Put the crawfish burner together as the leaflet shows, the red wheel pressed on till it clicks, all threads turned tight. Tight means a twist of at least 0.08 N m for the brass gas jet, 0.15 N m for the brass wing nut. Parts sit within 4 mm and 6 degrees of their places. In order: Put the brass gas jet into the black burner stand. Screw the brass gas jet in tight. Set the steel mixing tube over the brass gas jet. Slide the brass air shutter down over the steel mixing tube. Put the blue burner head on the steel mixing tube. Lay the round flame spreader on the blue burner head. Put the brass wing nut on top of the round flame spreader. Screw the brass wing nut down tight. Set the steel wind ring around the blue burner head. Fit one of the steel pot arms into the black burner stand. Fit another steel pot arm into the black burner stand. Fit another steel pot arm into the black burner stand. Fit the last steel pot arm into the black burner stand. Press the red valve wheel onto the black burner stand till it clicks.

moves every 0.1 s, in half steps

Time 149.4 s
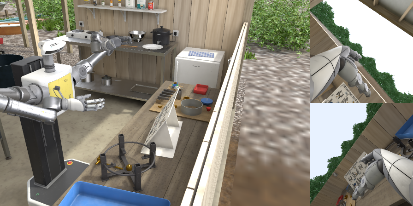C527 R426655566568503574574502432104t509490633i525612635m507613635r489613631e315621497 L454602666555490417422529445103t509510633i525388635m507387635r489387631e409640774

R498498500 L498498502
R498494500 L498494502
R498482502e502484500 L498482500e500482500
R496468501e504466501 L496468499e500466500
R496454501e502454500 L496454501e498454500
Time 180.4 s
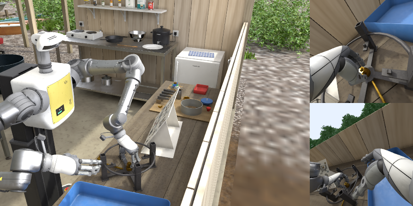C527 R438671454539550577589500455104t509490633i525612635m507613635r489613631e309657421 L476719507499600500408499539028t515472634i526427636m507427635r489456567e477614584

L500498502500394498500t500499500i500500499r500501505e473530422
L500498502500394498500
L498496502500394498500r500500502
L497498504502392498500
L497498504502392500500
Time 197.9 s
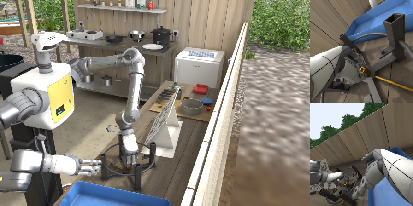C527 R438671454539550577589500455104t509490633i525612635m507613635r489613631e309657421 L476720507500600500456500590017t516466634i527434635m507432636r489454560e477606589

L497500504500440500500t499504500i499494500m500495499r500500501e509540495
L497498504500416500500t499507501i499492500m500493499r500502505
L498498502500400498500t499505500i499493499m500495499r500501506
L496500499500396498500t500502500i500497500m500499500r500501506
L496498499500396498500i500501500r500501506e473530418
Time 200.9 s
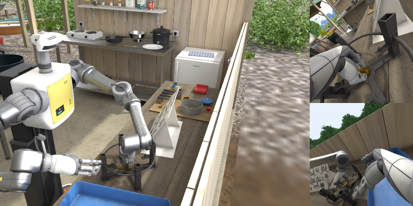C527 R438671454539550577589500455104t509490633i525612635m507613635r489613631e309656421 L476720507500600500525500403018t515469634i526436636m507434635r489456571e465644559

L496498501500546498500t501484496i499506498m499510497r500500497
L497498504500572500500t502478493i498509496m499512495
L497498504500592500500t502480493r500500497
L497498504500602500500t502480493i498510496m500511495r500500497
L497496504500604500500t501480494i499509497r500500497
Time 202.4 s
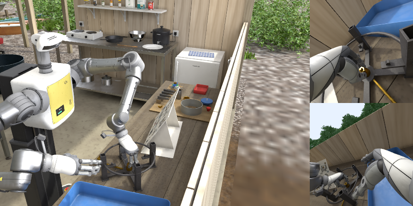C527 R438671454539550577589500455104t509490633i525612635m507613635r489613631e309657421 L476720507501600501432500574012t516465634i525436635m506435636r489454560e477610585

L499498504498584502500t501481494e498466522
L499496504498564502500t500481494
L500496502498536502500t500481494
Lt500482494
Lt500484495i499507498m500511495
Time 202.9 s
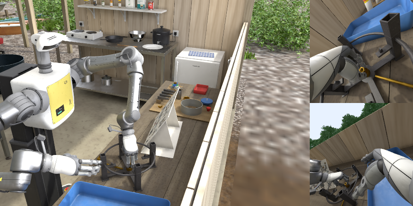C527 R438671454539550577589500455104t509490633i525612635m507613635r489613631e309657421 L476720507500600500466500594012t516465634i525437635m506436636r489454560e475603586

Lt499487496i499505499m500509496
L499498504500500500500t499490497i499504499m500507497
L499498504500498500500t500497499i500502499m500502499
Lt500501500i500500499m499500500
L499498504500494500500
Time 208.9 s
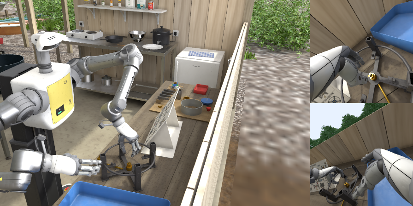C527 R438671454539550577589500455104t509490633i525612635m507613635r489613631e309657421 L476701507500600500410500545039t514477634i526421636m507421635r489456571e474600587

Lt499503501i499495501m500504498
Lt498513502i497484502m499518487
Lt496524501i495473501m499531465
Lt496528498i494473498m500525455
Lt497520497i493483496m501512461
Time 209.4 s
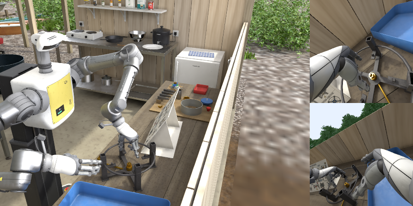C527 R438671454539550577589500455104t509490633i525612635m507613635r489613631e309657421 L476701507500600500410500545065t510504635i520392636m506453594r489456571e474600587

Lm501503483
Lm500501493
Lm500500497
L499494504t501497501i500499500
L499470506t501493501i500502500
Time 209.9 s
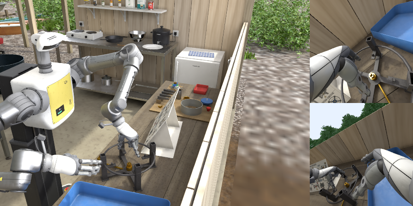C527 R438671454539550577589500455104t509490633i525612635m507613635r489613631e309657421 L476700507500600500410500545069t509508634i517392636m506453581r489456571e474600587

L500444514498496500500t502490501i500506500
L502426539498488500500t502489500i500509500
L503426567496482501500t502491499i500510499
L505442592495474503500t502491500i500510500
L508464607493470503500t502491500i500510500
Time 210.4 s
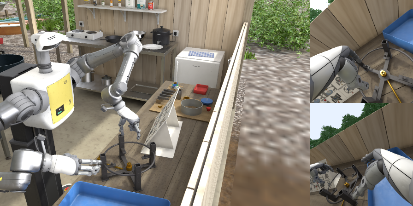C527 R438671454539550577589500455104t509490633i525612635m507613635r489613631e309657421 L477684522500600496405501530046t512492634i517407636m506453581r489456571e473588602

L509488613493468503500t501495500i500505500e497478581
L511500615495466503500t501497500i500504500
L509506615496466501500t501497500i500503500
L509508617496466501500t500499500i500502500
L508510619494466501500t500492499i500509499m500500498r500500499
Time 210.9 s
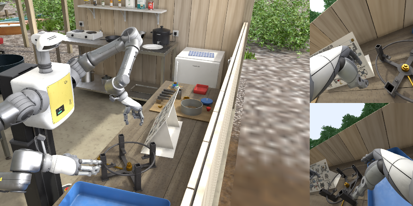C527 R438671454539550577589500455104t509490633i525612635m507613635r489613631e309657421 L481684552500599489400500500037t512487634i517413636m506453581r489456571e472585625

L511510617494466499500t500499500i499500500m500500499r500500501e487504587
L513508616494466499500t500499500i500502500e481504586
L513508616496466499500i500496500m500500501r500500501
L515510616496466499500
L517510614494466499500
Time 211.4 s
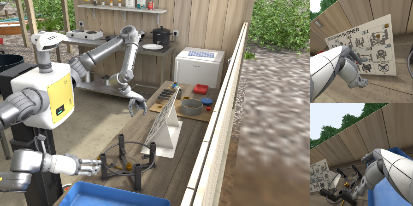C527 R438671454539550577589500455104t509490633i525612635m507613635r489613631e309657422 L485686581505599484404500470035t513485634i516414635m506453580r489456572e467588650

L521510615494466497500e460516593
L523508613494466497500e453514587
L524508612494466497500e449518583
L526508610495464495500
L528508610497464495500
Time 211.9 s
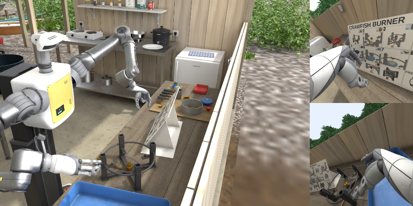C527 R438671454539550577589500455104t509490633i525612635m507613635r489613631e309657422 L493689610514597480419500442035t513485634i516413635m506453580r489456572e454593675

L530508609497466495500
L533508607497466495500
R498498502 L535508607495466495500e449516548
L537506606495466493500
L540506602497466493500
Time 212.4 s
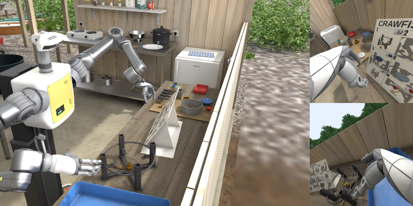C527 R438671454539550577589500455104t509490633i525612635m507613635r489613631e309657421 L503691639523595482440499420035t513485634i516413635m506453580r489456572e440598691

L541508602499466494500
L544508601497466493500
L546506599497466491500
L548506597499466492500e502506502
L551506596499466492500e511504496
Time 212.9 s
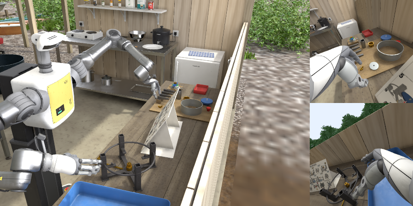C527 R438671454539550577589500455104t509490633i525612635m507613635r489613631e310657421 L517693665534593488468499405035t513485634i516413635m506453580r489456572e435603696

L553506594499466492500e517508493
L553508594499466492500e524508488
L557506593499466492500
L560506591501468492500
L560506589501468492500
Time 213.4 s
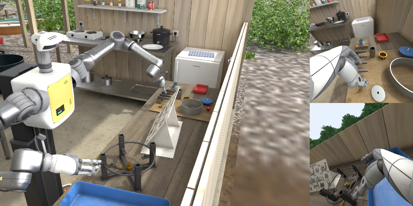C527 R438671454539550577589500455104t509490633i525612635m507613635r489613631e309657421 L532695691541591499498500400035t513485634i516413635m506453580r489456572e441605693

L560506587501468492500
L561506585501466492500
L561508585503468492500
L559510583503470492500
L556516576503470492500
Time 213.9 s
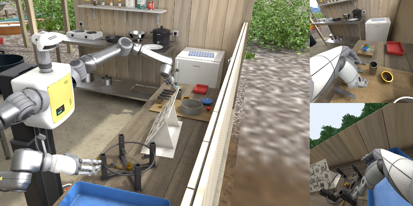C527 R438671454539550577589500455104t509490633i525612635m507613635r489613631e309657421 L549698715545589512527500404035t513485634i516413635m506453580r489456572e454614685

L551520570503472492500
L540524551503480494500
L527524533503488494500
L513520516501494496500
L503514505500498498500
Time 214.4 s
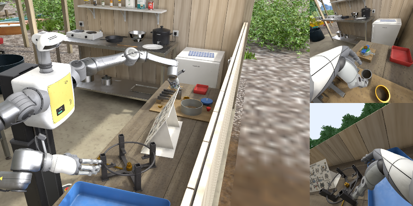C527 R438671455539550577589500455104t509490633i525612635m507613635r489613631e309657422 L557704726546587519540499408035t513485634i516413635m506453580r489456572e465628676

hold
hold
hold
hold
L498498498
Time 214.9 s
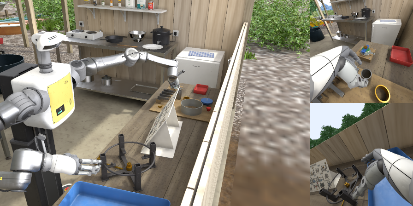C527 R438671454539550577589500455104t509490633i525612635m507613635r489613631e309657422 L557705726546587520540500408035t513485634i516413635m506453580r489456572e465629676

L499498496
L499498496
hold
L498498498
hold
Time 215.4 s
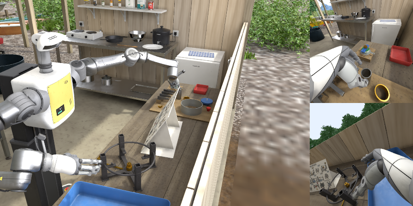C527 R438671454539550577589500455104t509490633i525612635m507613635r489613631e309657422 L557705725546587520540500408035t513485634i516413635m506453580r489456572e466629675

L498500500t500499500i500501500
L502514500t501496500i500504500
L506528501500498500500t500495500i500505500m500500499r500500499
L510532504t500501500i500501500m501500500r500500499
L510530504t500499500i500501500m501500500r500501500
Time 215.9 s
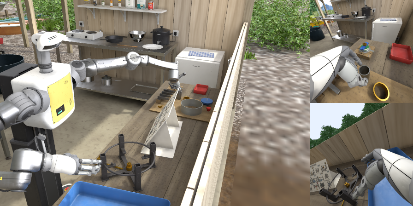C527 R438671454539550577589500455104t509490633i525612635m507613635r489613631e309657422 L559710725545587520541500409030t513481634i516417635m507453580r489456571e468635672

L506520503t500495499i500507499m500500499r500500499
L502510502t500501500i500501500m499500500r500500501
L498502502t500501500
Lt500501501m500500501r500500501
hold
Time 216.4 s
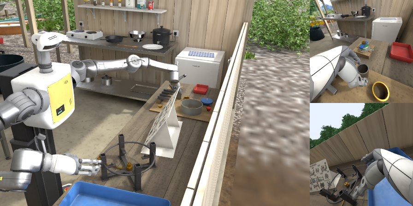C527 R438671455539550577589500455104t509490633i525612635m507613635r489613631e309657422 L560713726546587520541500409029t513481634i516418635m507453580r489457572e469639670

Lt500499500
hold
hold
hold
hold
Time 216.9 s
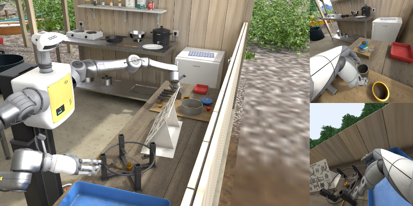C527 R438671454539550577589500455104t509490633i525612635m507613635r489613631e309657422 L560713726546587520541500409029t513481634i516418635m507453580r489457572e469639670

hold
Lt501497500i500503500
L496500501t501496500i500505500
Lt501496500
Lt501496500i500504500
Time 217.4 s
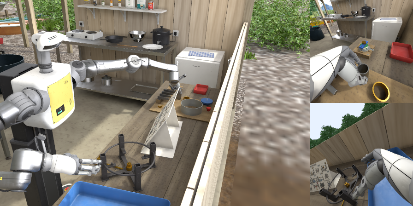C527 R438671454539550577589500455104t509490633i525612635m507613635r489613631e309657422 L560713726546587520541500409023t514478634i517422635m507453580r489457572e469640671

Lt500501500i500504500
Li500504500
Lt500496499r500500499
L498494498t501487498i501511498m500500497r500500497
L498470498t501479496i502519495
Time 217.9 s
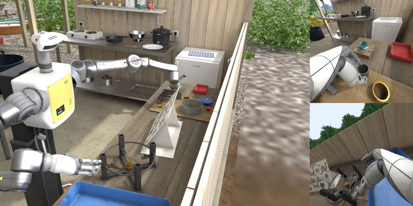C527 R438671455539550577589500455104t509490633i525612635m507613635r489613631e309657422 L560713726545587520541500409021t514476634i517424636m507453579r489457570e469639671

L495440495t502479495i503520494m500500496r500500497
L486412487500502498500t502478495i503522494m500500497r500500497
L478396476t502478495m500500497r500500497e473404526
L467398458500504500500t501478495m500500497r500500497
L455414440500506502500t501478494m500500497r500500497
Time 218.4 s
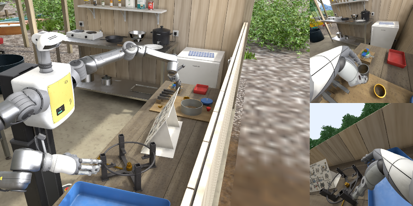C527 R438671455539550577589500455104t509490633i525612635m507613635r489613631e309657422 L555690719547586519538500408020t514475634i517425636m507453574r489456565e463618677

L446438426500508502500t502478494m500500497r500499497
L441458417500510500500t502478494m500500497r500499497
L438476412500510502500t502478494m500500497
L434488410498510502500t502478494i503522493m500500497r500499498
L434494408498510502500t502478494m500499498
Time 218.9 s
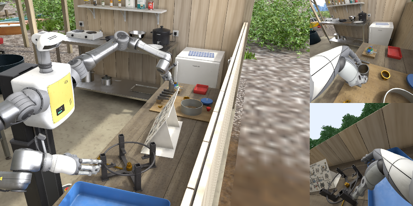C527 R438671455539550577589500455104t509490633i525612635m507613635r489613631e309657422 L539683697549586515530500405020t514475634i517425636m507453569r489455561e449603686

L434496408500512502500t501478494r500499499
L435496406500512502500t502478494m500499499r499498499e483480503
L437496406500510502500t502478495e490480498
L437494406500510502500t502478495e497484495
L439494404498510502500t502478494e504486490
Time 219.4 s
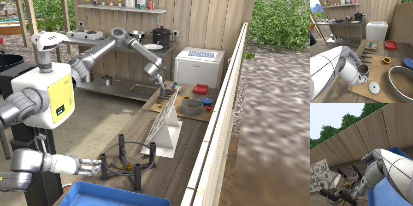C527 R438671454539550577589500455104t509490633i525612635m507613635r489613631e309657421 L524682675550586511521500402021t514476634i518425635m507452568r488453560e444599688

L441496403498510502500t502478494
L443496403500510502500t502477494i502521494
L446496402500512502500t502478494
L448496400500512502500t502478494
L450496400500510502500t502478494e543482450
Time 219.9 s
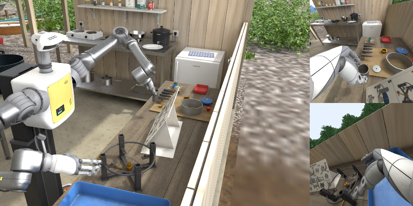C527 R438671454539550577589500455104t509490633i525612635m507613635r489613631e309657421 L508681647550586505510500401021t514475634i517425635m507452568r488453560e449596682

L452496399500510500500t502478494e551484440
L453496397500512500500t502478494e552484434
L455496397498512502500t502478494e551486425
L459496396498512502500t502478494
L459496396500510502500t502478494
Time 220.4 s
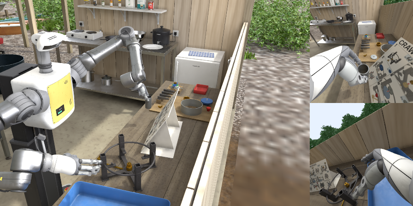C527 R438671454539550577589500455104t509490633i525612635m507613635r489613631e309657421 L497681620551586500500500400021t514475634i517425635m507452568r488453560e462592664

L461496394500512502500t502478494
L465496395500512502500t502478494
L467496395498512502500t502478494e537496391
L469496395498510500500t502478494
L471496394498510500500t502478494
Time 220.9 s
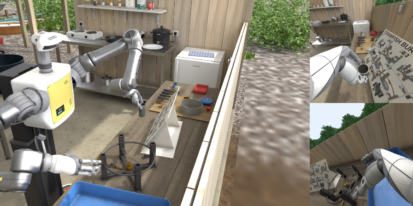C527 R438671454539550577589500455104t509490633i525612635m507613635r489613631e309657422 L488680591551586496491500400021t514475634i517425635m507452568r488453560e473590636

L473496394500512502500t502478494e518502392
L476496392500512502500t502478494e502482381
L478496393498512500500t502478494e493480383
L480494393498512500500t502478494e491494397
L482494393498512500500t502478494e491506407
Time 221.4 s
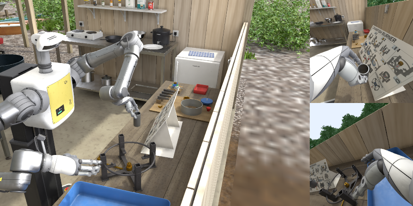C527 R438671454539550577589500455104t509490633i525612635m507613635r489613631e309657421 L482679562550586491481501402021t514475634i517425635m507452568r488453560e474588606

L485496396498512502500t502478494e489510411
L485494394498512502500t502478494
L487494394498512500500t502478494
L485494394498512500500t502478494
L487498394498512500500t502478494
